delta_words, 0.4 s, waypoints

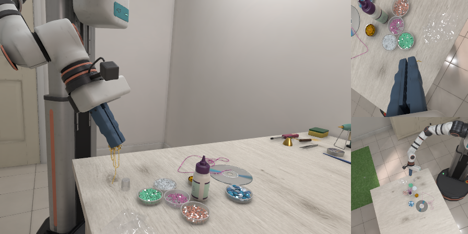R -106 142 415, 52 85 -6, -34 14 -93, 2. Camera 268, 2 21 98, 100 -8 0

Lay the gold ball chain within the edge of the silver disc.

R right 18 up 39 near 9 tipaway 3 cw 7 close 2
